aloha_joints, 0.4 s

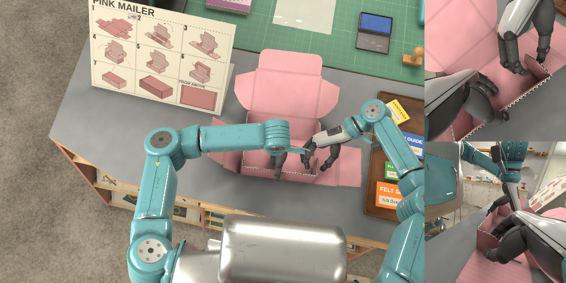R joints 81 25 -80 57 130 -91 -55, 468 -108 43, -57 8 -82, -6 99 14, 31, tips 15 24 124, 21 70 125, 4 69 125. L joints 79 15 -75 98 65 -97 87, 439 -3 33, -49 -15 -86, -86 -10 51, 51, tips 15 -14 125, 21 -80 126, 4 -80 125. Torso joints 263. Base. Camera -19 97 1283, 37 8 -93, 22 -97 1
[1.380, 0.268, -1.306, 1.708, 1.139, -1.690, 1.516, 0.53, 0.015, -0.014, 0.125, 0.021, -0.080, 0.126, 0.004, -0.080, 0.125, 1.420, 0.444, -1.390, 0.999, 2.270, -1.584, -0.967, 0.32, 0.015, 0.024, 0.124, 0.021, 0.070, 0.125, 0.004, 0.069, 0.125, 0.263, 0.000, 0.000, 0.000]

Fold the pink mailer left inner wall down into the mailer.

[1.358, 0.273, -1.312, 1.683, 1.143, -1.662, 1.483, 0.70, 0.011, -0.017, 0.125, 0.024, -0.097, 0.125, 0.005, -0.099, 0.127, 1.470, 0.418, -1.368, 0.956, 2.281, -1.652, -0.941, 0.32, 0.015, 0.024, 0.124, 0.021, 0.070, 0.125, 0.004, 0.069, 0.125, 0.262, 0.000, 0.000, 0.000]
